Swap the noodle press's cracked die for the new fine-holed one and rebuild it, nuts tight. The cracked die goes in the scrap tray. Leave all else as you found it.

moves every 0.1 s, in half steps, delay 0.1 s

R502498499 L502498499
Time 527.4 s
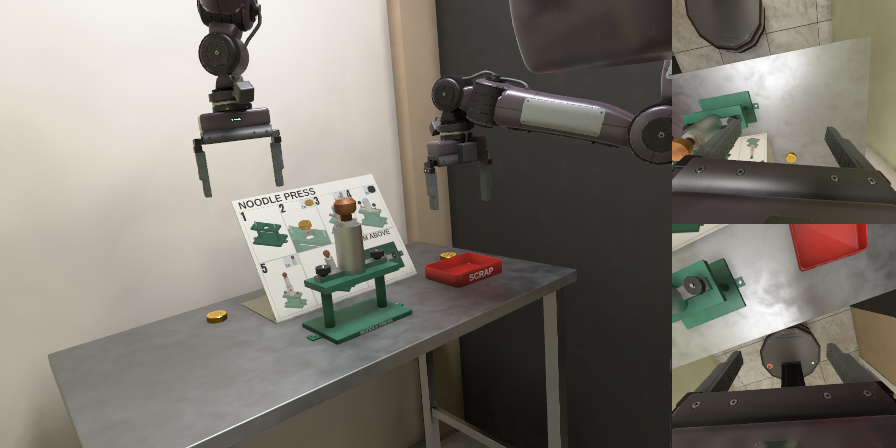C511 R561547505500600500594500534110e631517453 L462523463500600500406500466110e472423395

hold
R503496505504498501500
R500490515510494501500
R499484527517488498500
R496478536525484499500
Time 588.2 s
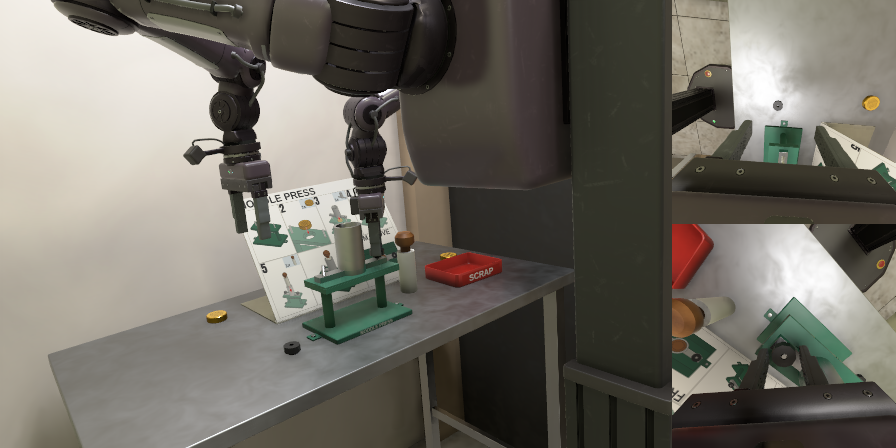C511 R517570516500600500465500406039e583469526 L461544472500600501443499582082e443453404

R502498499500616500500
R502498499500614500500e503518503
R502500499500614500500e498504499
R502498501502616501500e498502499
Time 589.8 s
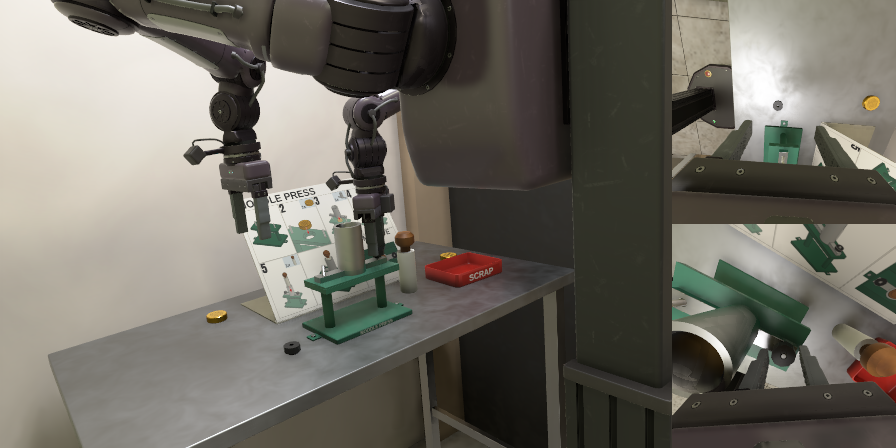C511 R517570516500600500540500592030e584472527 L461544473500600501443499582082e443453404

hold
hold
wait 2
R502498499500450500500e494484498
R502498499500402500500
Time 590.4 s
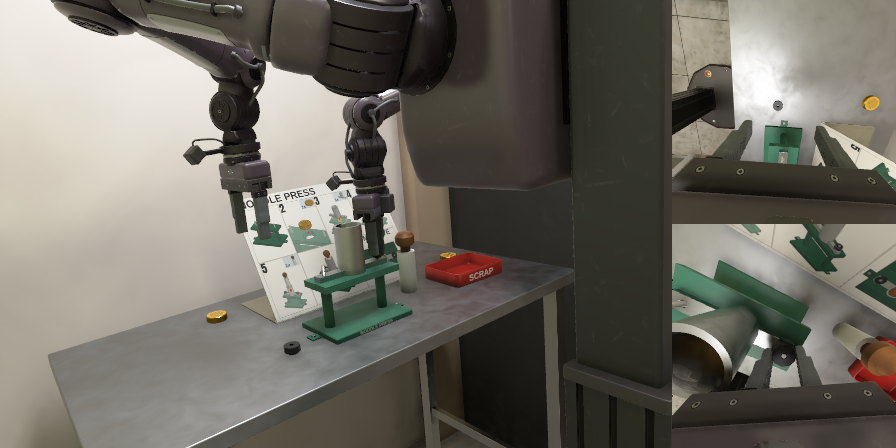C511 R517570516500600500524500597030e584471527 L461544472500600501443499582082e443453404

R502498499500386500500
R502496499500384500500e489472493
R502496499500384500500
R502496499500384500500e486470490
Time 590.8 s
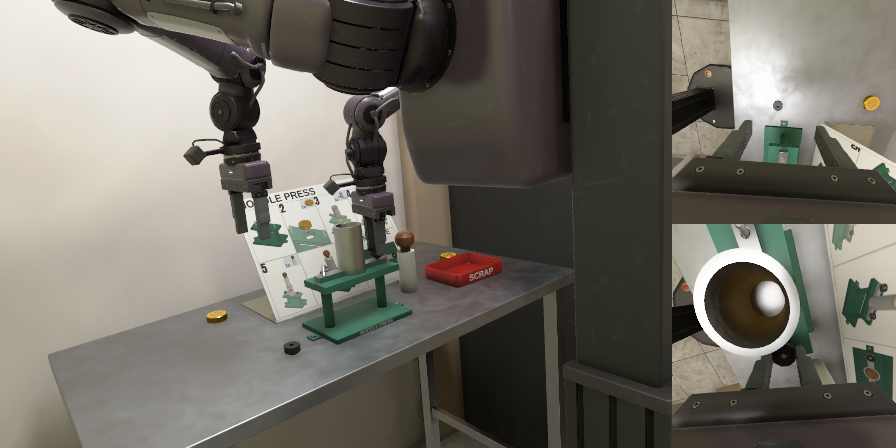C511 R517570516500600500441500580030e582465525 L461544473500600500443500582082e443453404

R502496499500386500500
R502494499500386500500e483468487
R502494499500384500500
R502494499500384500500e491488494
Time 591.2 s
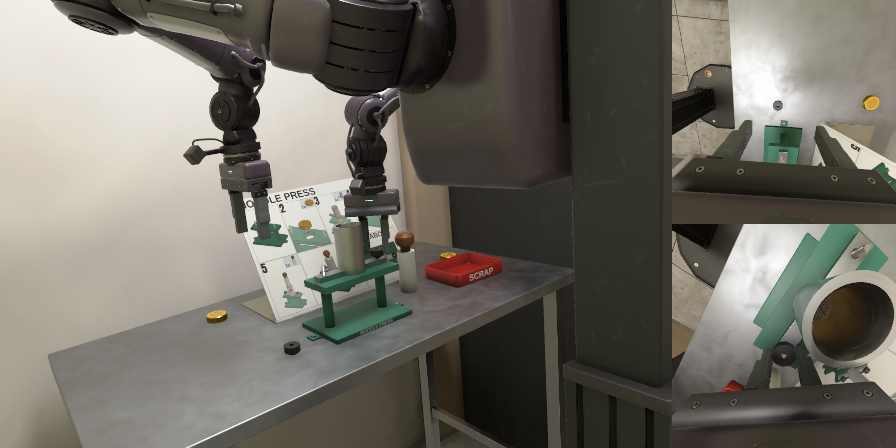C511 R517570516500600500400500505030e579458523 L461544473500600501443499582082e443453404

R502494499500384500500e499508502
R502494499500386500500
R504492499500386500500e495496497
R504492499500384500500e498502499
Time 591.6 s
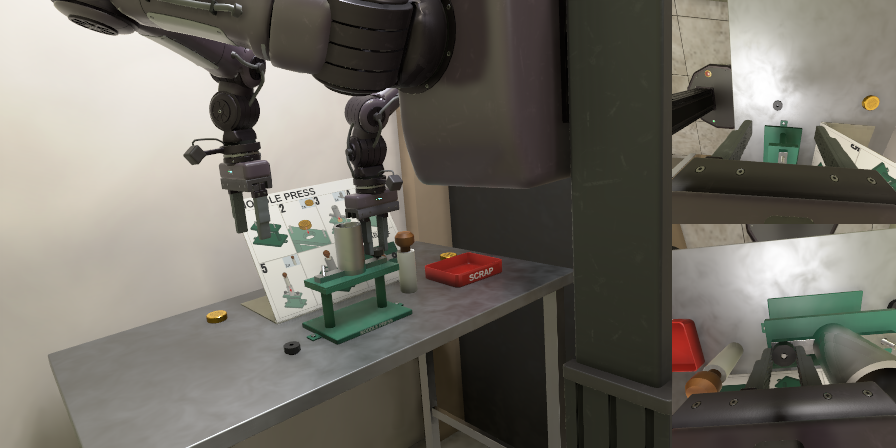C511 R517570516500600500433500425030e579458523 L461544473500600500442500582082e443453404

R504492499500384500500e498500499
R504492499500384500500e498500499
R504492499502384501500e496502499
R504492499502384501500e493496496
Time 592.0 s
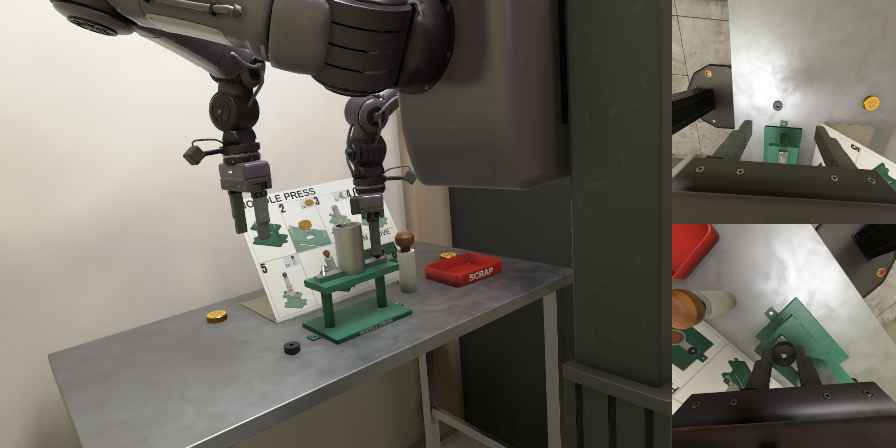C511 R517570516500600500517500401030e579458523 L461544473500600501442500582082e443453403

R504492499500386500500e496500499
R504492499500386500500e498502499
R504492499500384500500e496502499
R504498499500392500500
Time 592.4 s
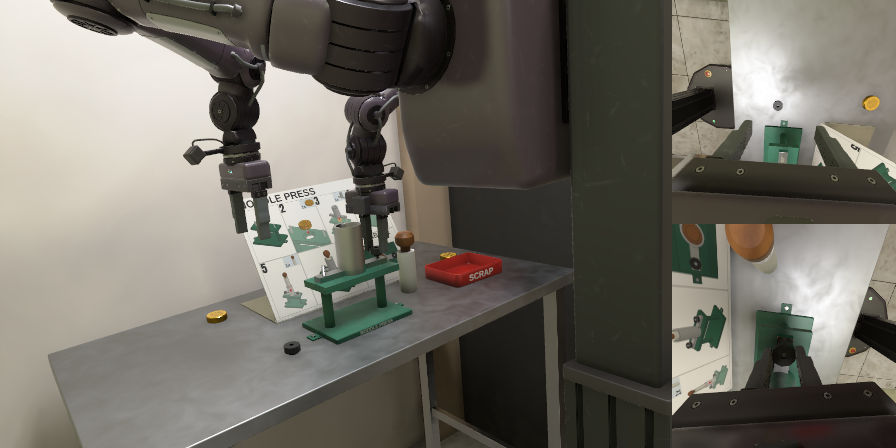C511 R517569516500600500587500451030e579457523 L461544472500600501443499582082e443453404

R502500501500434500500
hold
hold
hold
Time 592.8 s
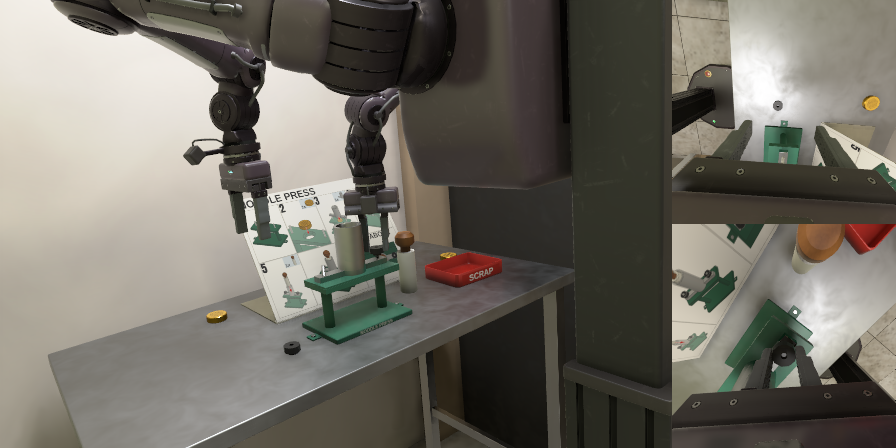C511 R517569516500600500598500478030e579456522 L461544473500600501443500582082e443453404

R504470499
R506446500500506500500
R516446500500536500500
R527462499500568500500
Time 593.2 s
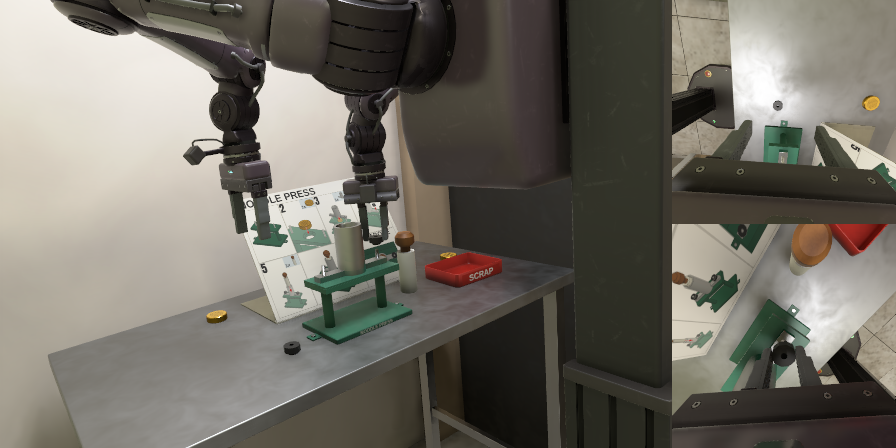C511 R518560516500600500594500466030e583452522 L461544472500600501443499582082e443453404

R531482500500586500500
R535498501500594500500
R535502501500596500500
R535502501500596500500e530518510 L506498502
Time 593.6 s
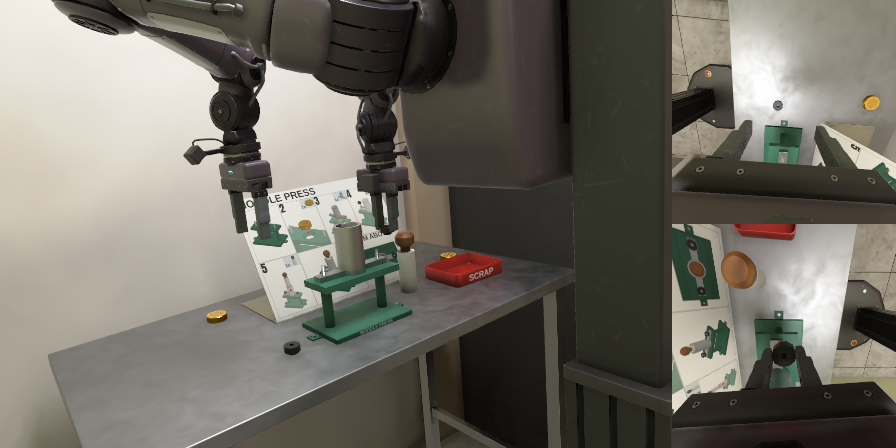C511 R525558516500600500550500413030e592456525 L461544473500600501443499582082e443453404

R535502501500596500500e531516508 L524498513
R535504499500598500500e531520508 L542498528
R537504502500598500500 L560498545
R536502504500596500500 L574496555
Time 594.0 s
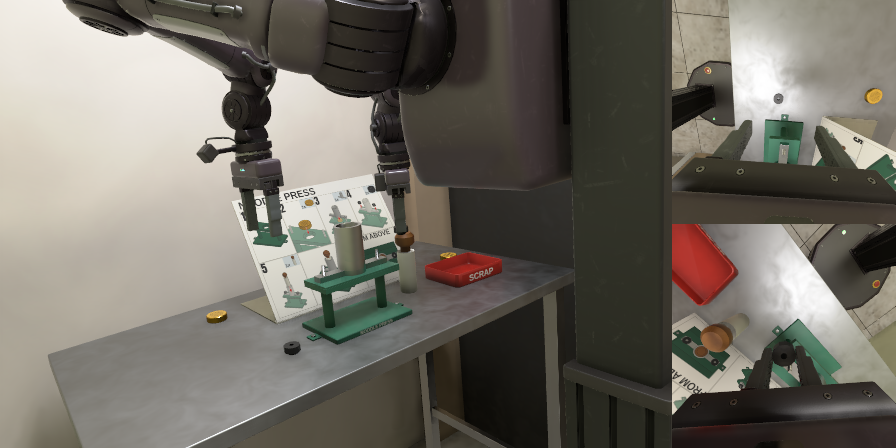C511 R533559517500600500477500403030e600460527 L469544479500600501443499582082e445452412

R535504501500596500500 L580498557e538492581
R535504499500596500500 L578498556e551478580
R534504499500598500500 L576496556500500500500e556482577
R532510498500598500500 L576496556e553496572
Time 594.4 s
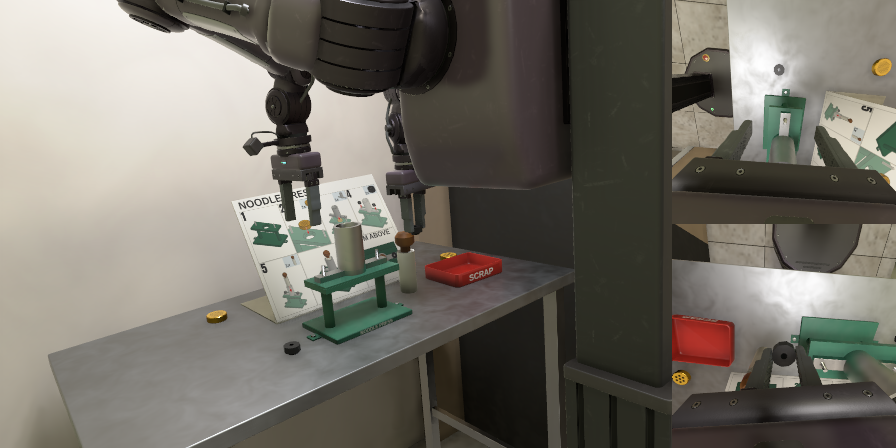C511 R541561517500600500412500453030e608464528 L488544494499600500443500582082e455449429

R529524500501596498500 L576498556e553506570
R523538498500596500500 L573504553e555512565
R519554499500598500500 L556532540e545528556
R518564496500596500500 L534558526e530538543
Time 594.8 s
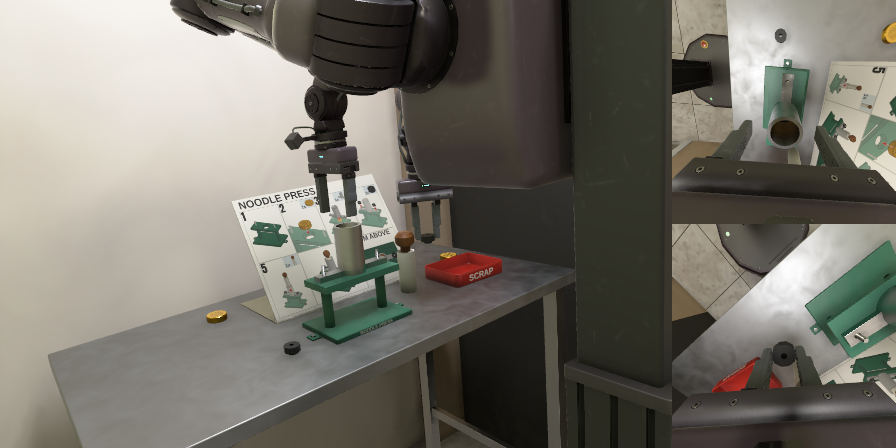C511 R546569518500600500401500516030e613471529 L502547504499600500443500582082e467452443

R516568496500596500500 L514566510
R514572495500594500500 L501562498
R512580495502574501500 L497548495
R509584496502550501500e486546498 L499532496
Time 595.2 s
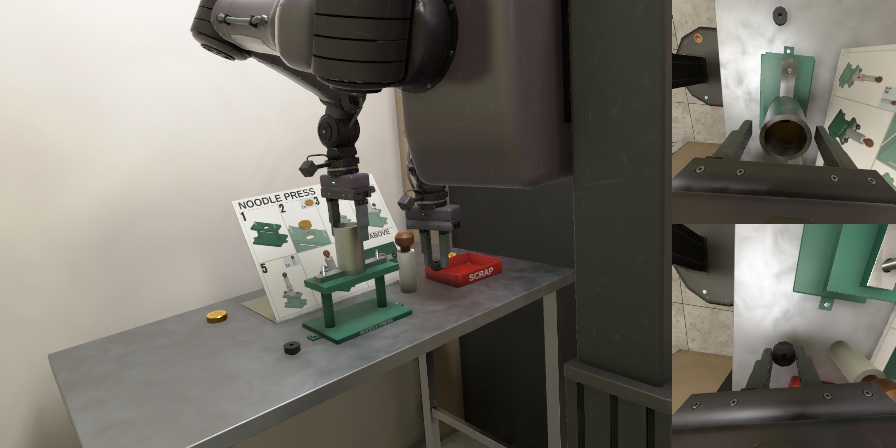C511 R549586517500600500433500574030e613482529 L504560506500600500443500582082e468460447

R505572497500526500500e482534499 L501516496
R501554498500510500500e482526499 Le501514504
R499536498
R501524498502500501521 L499496498500500500460
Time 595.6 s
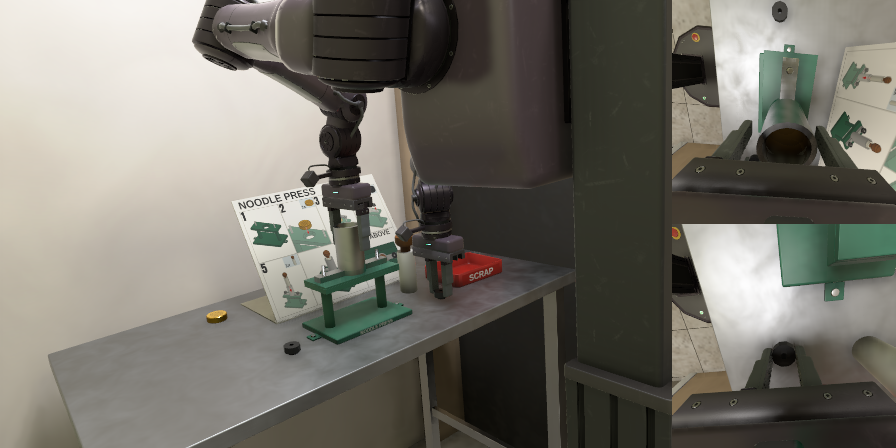C511 R550600517500600500443500582030e610488528 L504563506500600500443500582082e468462448

R501512498 L499498496500500500460
L501498496500500500460
hold
L499498498
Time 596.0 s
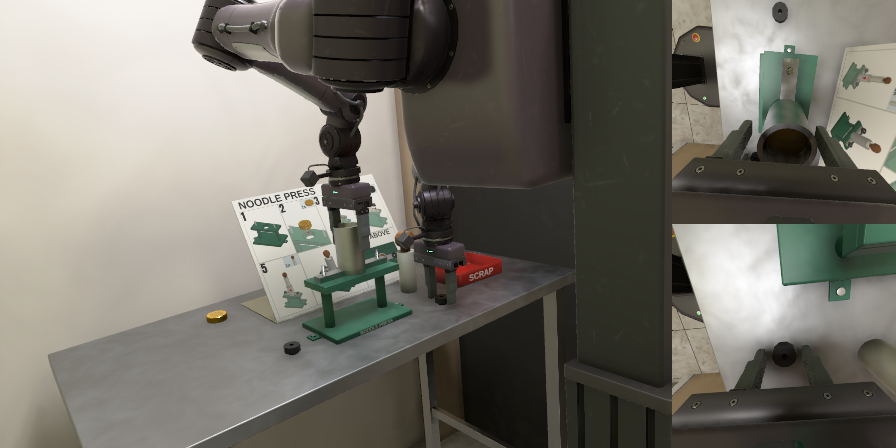C511 R550601517500600500443500582051e610489528 L504562506500600500443500582065e468462448

L499498498500500500468
hold
hold
hold
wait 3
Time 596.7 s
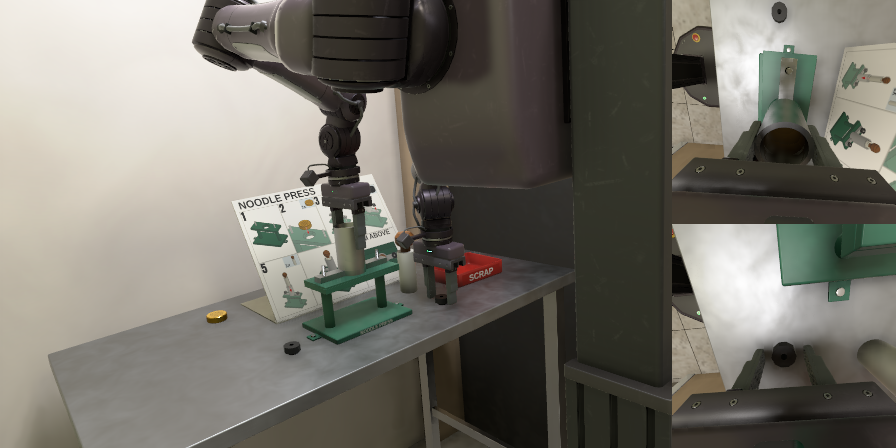C511 R550601517500600500443500582051e610489528 L504562506500600500443500582058e468462448

hold
hold
R497498495
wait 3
R501470496500500500517 L499476496
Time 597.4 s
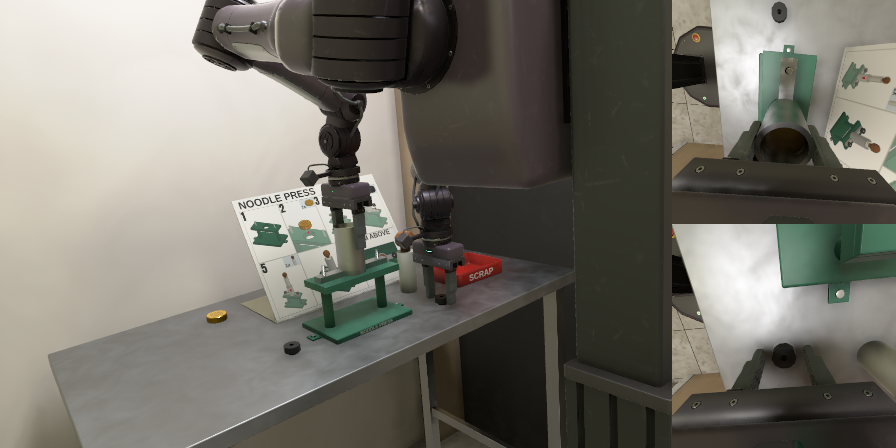C511 R550601517500600500443500582051e610489528 L504562506500600500443500582058e468462448

R501438496 L500450494
R501416496 L494420492
R501402496 L479412484
R499396496e514450502 L447438467500500500500
